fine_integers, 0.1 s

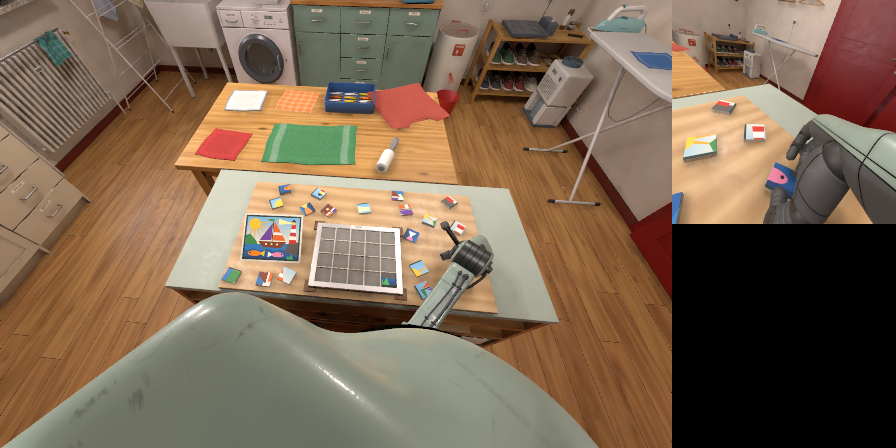R 649 70 41, 13 31 -94, 91 -41 -1, 28, tips 22 23 129, 22 89 131, 8 52 89, -13 48 80. Base. Head 46 55. Camera 80 52 796, 39 41 -82, 72 -69 0
64904,7048,4139,-24461,-15865,-4237,2811,2195,2321,12913,2186,8874,13074,782,5211,8927,-1345,4839,7952,0,0,0,8040,9679

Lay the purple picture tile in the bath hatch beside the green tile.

65300,6822,3527,-24802,-15600,-4358,2855,2189,2316,12913,2146,8875,13067,783,5291,8860,-1349,4883,7957,-25,0,-1,8023,9678
